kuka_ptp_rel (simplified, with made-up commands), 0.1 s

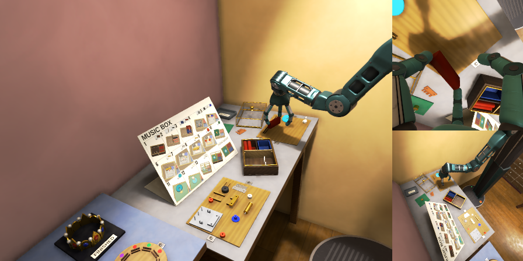R joints 4 24 83 -35 -87 -121, 539 -91 89, 0 1 -100, -39 92 0, 89, tips 0 -57 153, 41 24 152, -46 27 152. Torso joints 763. Base. Camera -16 1024 734, 63 -61 -48, -73 -67 -10

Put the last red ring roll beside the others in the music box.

PTP_REL {A1 -0.35, A2 -0.17, A3 0.40, A4 0.16, A5 0.05, A6 -0.45}
GRIP(73.9)
